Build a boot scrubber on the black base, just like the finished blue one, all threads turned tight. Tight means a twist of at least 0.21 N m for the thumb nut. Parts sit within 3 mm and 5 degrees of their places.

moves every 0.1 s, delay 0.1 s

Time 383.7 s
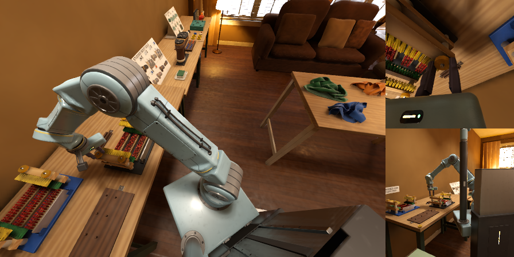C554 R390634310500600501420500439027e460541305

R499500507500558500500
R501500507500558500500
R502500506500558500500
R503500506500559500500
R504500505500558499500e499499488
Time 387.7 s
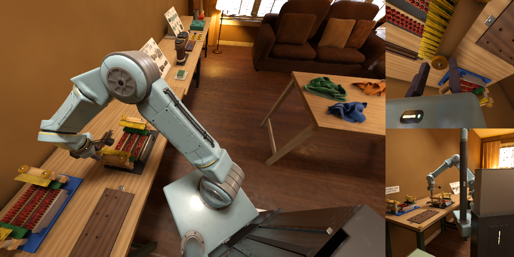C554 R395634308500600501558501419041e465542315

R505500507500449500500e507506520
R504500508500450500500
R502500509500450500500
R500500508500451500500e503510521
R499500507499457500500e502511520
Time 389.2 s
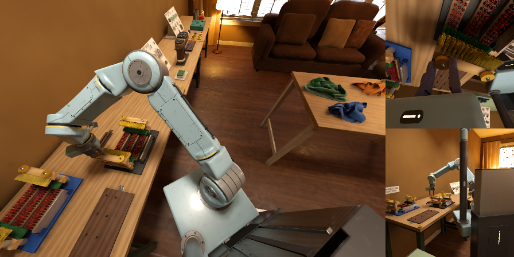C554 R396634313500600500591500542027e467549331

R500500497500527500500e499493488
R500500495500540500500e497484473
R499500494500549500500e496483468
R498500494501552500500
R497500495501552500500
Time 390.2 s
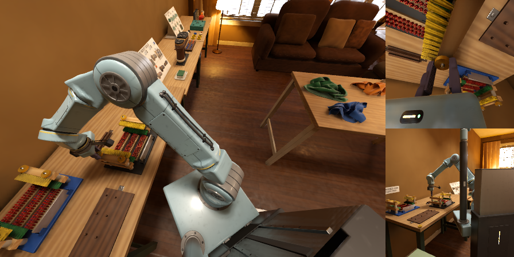C554 R394634308500600501531501405027e464541312

R493500501500554500500
R493500502500554500500
R494500504500555500500
R495500505500556500500
R496500506500553500500
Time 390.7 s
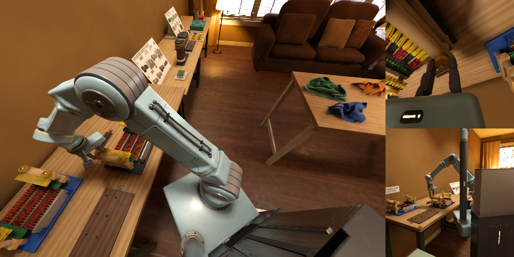C554 R391634309500600501433500425027e460540303

R497500505500541500500
R498500504500528500500
R499500503500522500500
R499500503500520500500
R500500503500520500500
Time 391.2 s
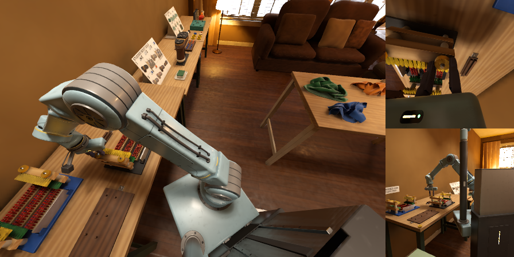C554 R389634311500600501402500480027e458541297

R500500503500521500500
R500500503500521500500
R500500503500520500500
R500500503500520500500e499501499
R501500503500521500500
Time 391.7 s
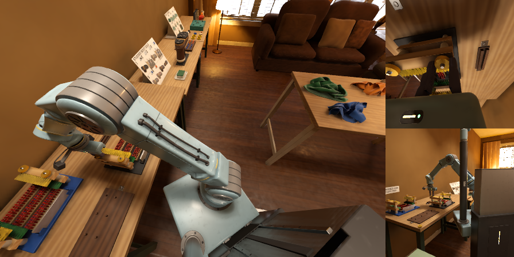C554 R389634312500600501402500519027e457541294

R501500503500521500500
R501500503500520500500
R501500502500516500500
R500500500500497500500
hold
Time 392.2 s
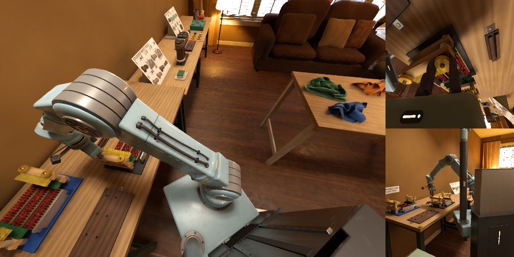C554 R390634313500600501412500548027e457541293

hold
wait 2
R500500499500498500511
hold
hold
R500500500
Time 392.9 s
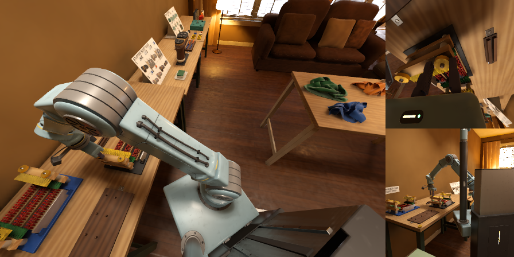C554 R390634313500600501409499542038e457541293

R500500500500500500500
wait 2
R499494500
R498488499
R501482490
R506481478500500500506
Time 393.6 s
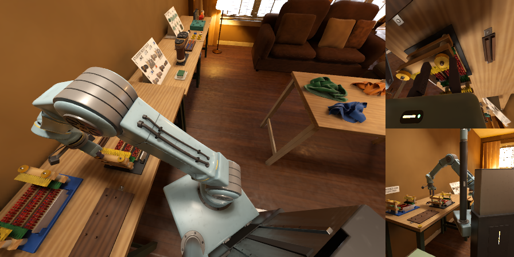C554 R389631313500600501409499541038e458541293

R511491463
R513506453
R514513448
R515513447
R516514448
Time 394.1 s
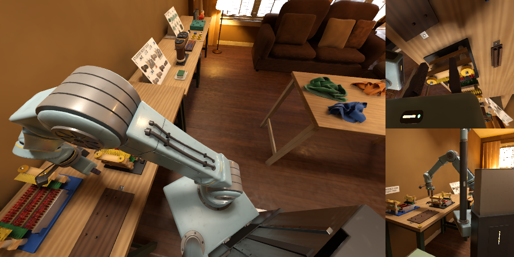C554 R395629292500600501409499541044e463535283

R515514448
R515514448
R515514448
R515514448
R515513449499501500500
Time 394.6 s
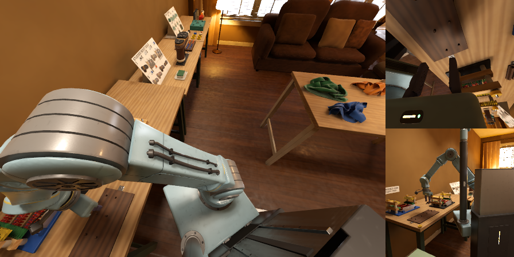C554 R403637263499600501409499541044e465534269

R515513449
R515514449
R515515448500500499500
R515514448
R515513449
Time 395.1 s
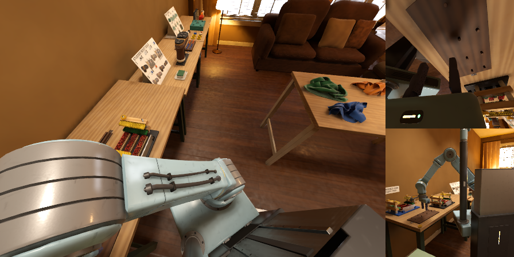C554 R411645234500600500409500542044e466537253

R515513449
R514513452
R511511459
R509508470
R505505482
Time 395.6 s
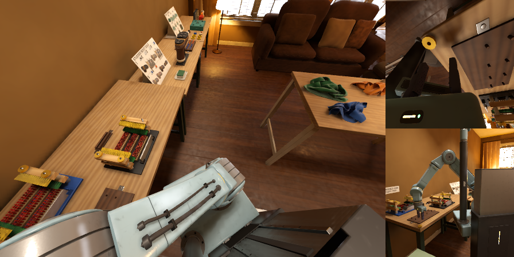C554 R418652210500600501409500542044e468544237

R502502492
hold
hold
hold
R500504500e497501502
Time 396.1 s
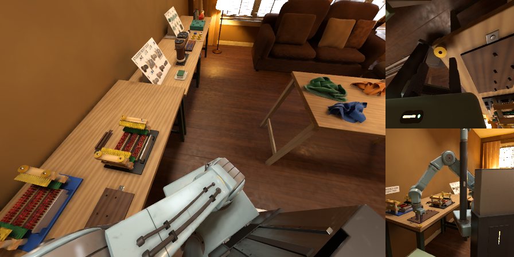C554 R420653203500600500409500542044e469545234

R500509500e495504501
R500516501500501500500
R500521500
R500519500
R501515500
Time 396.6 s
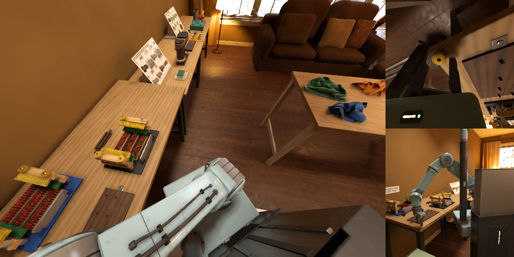C554 R420661203500600500410500543044e466548233

R504508499
R506504497
R504501498
hold
R500500500
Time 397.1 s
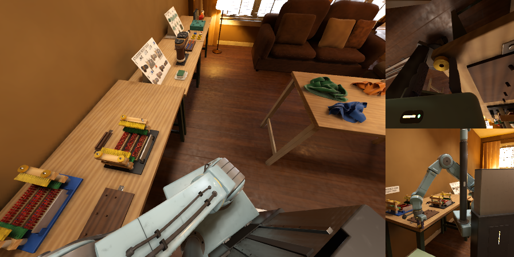C554 R422664202500600500410500543044e465550231

R500500499500500500460
R500500500500500500460
R500500500500500500460
R500500500500500500467
hold
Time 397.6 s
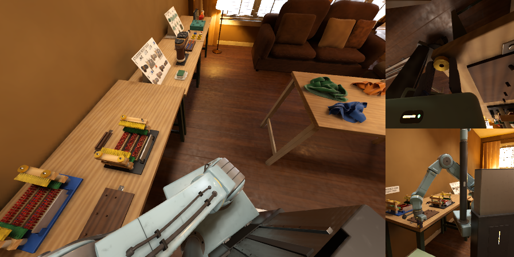C554 R422664202500600500410500543029e465550231

hold
hold
hold
R500492500
R501485502500499500500
R502479515500490500500
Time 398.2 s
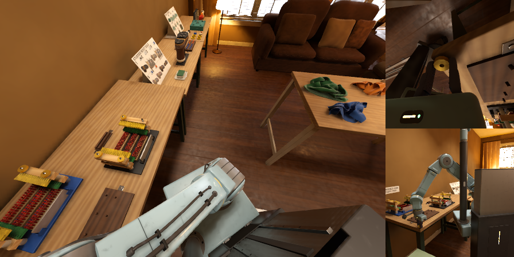C554 R422664202500600500410500543028e465550231

R502478529500479500500
R503480539500472500500
R504483544500468500500
R504483548500466500500
R503484548500466500500
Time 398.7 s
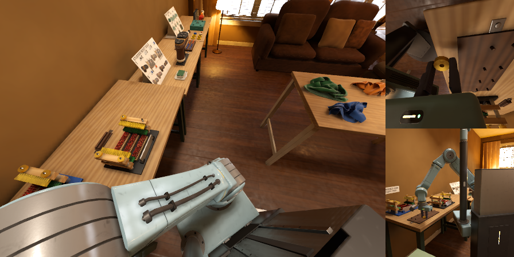C554 R424652218499600500400499504028e468539247

R503484547501466499500
R504484547501465499500
R504484547500466500500
R504484547500466500500
R504485547500466500500
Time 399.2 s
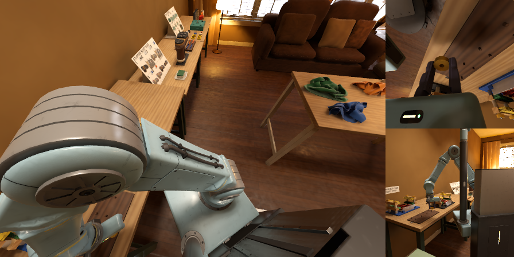C554 R426644244500600500419500442028e472530269

R504485547501465500500
R503484547501466500500
R503484547500466500500
R504485546500466500500
R504485545500467500500
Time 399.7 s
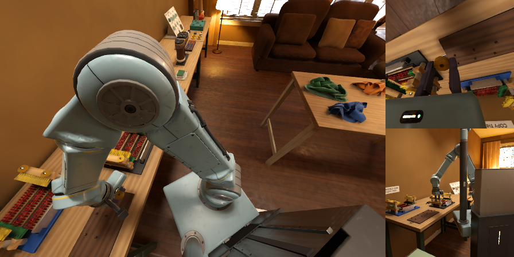C554 R428635270500600500471500404028e481525287

R504486544500467500500
R504488544501467500500
R503490545501467500500
R503491546500466500500
R504494547500466500500
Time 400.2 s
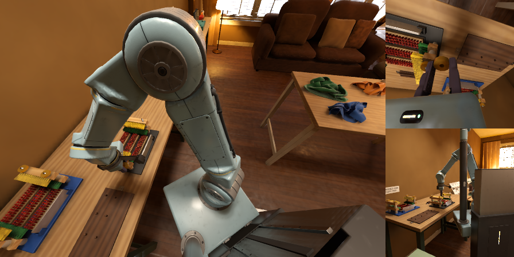C554 R430628295500600501534501406028e491522299

R504495547500465500500
R504497546500466500500
R504498546500466500500
R504499547500465500500
R504499548500465500500
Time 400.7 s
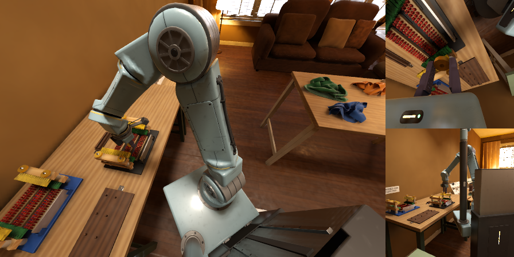C554 R432625321500600500584500446028e495524311

R504499547500466500500
R504499547501466500500
R504499544501468500500
R503499540500470500500
R503500531500477500500
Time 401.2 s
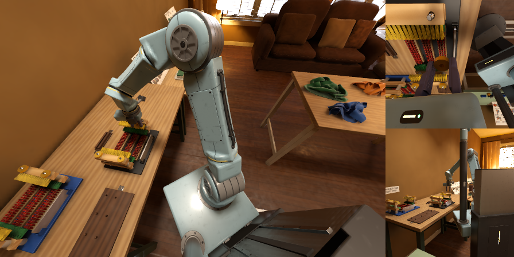C554 R435625347501600501600499508028e500529326

R502501520500485500500e506508516
R500500509500492500500
R500500503
hold
hold
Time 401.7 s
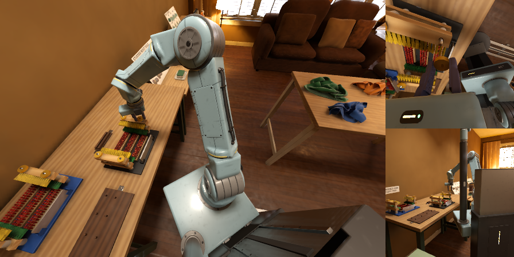C554 R436625357501600500594499533028e502533333

R498502505
R497504510
R496508513
R496511512500501501500
R497508508
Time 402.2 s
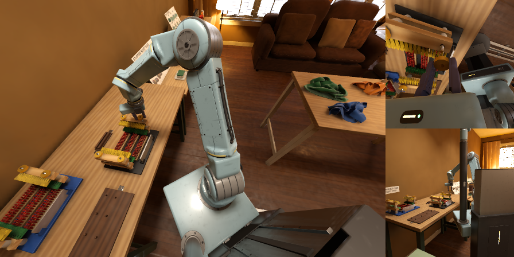C554 R435627360501600500595499533028e500535336

R500504503
R500503500
R500504500
R500505500
R500505499
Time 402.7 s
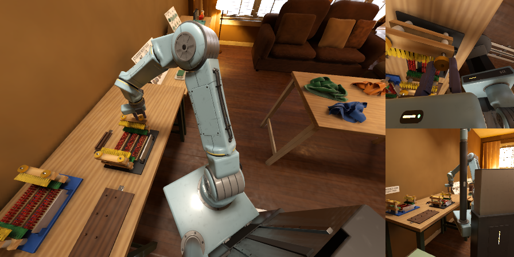C554 R434630362500600501595500532028e500537339

hold
hold
hold
R500503500
R500506500500502500500
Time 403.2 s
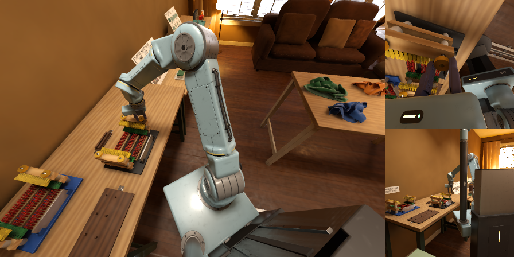C554 R434631362500600501595500532028e499537339

R500506499500513500500
R500504497500527500500
R500502495500540500500
R499502494500549500500
R498502494500553500500
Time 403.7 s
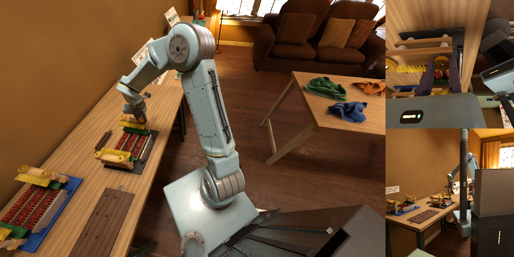C554 R434633361500600501599500485028e497536337

R497502495500553500500
R496501495500554499500
R495501496500555500500
R495501497500556500500
R494501499499556500500
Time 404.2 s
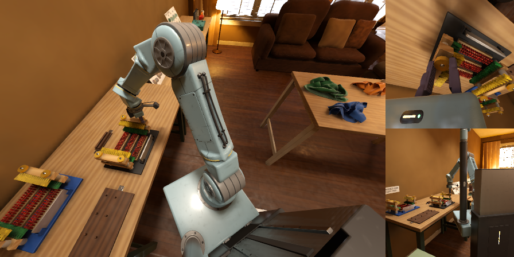C554 R432633358500600501538501407027e490533328

R494501500499556500500
R494501501500556500500
R494501503500557500500
R495501504499557500500
R496501505499558500500
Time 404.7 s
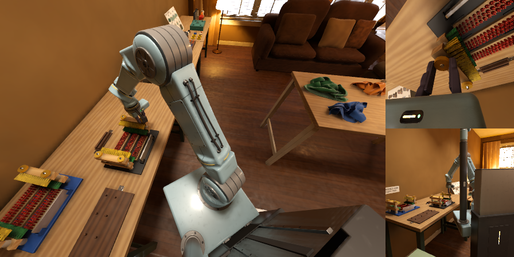C554 R428633359500600501437501423027e482533322

R497501506500559500500
R499501506500559500500
R500501507500558500500
R502501507500558500500
R503501506500559500500
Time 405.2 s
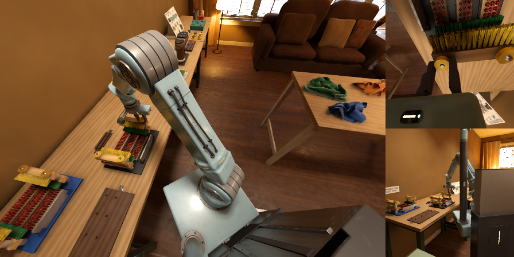C554 R427633362501600501401501512027e475535316

R504501505500558500500
R506501504500558500500
R506501503500557500500
R507501502500558500500
R507501500500558500500
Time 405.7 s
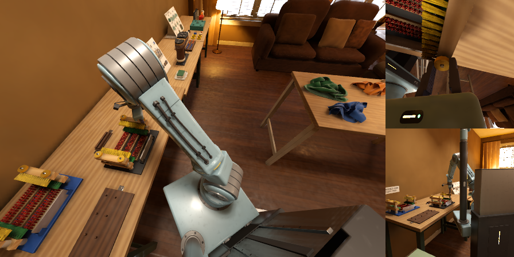C554 R430633364500600500478500598027e469536310

R507501499500559500500
R506501498500554500500
R505501498500544500500
R503501498500530500500e495501492
R502501499500514500500
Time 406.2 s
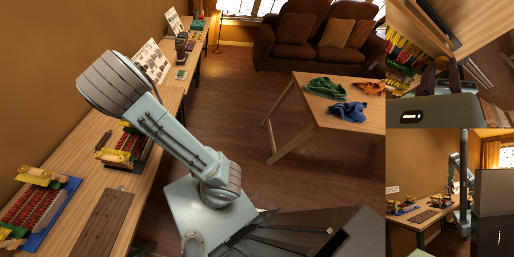C554 R433633364500600500564500577027e463538302

R501501500500504500500
hold
hold
R501501500500499500514
hold
hold
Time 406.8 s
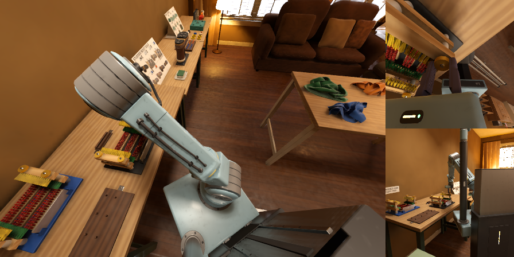C554 R433633363500600500574500568027e462538301

hold
R499500502500494500500
R499499505500479500500
R498499507500464500500
R495499506500452500500
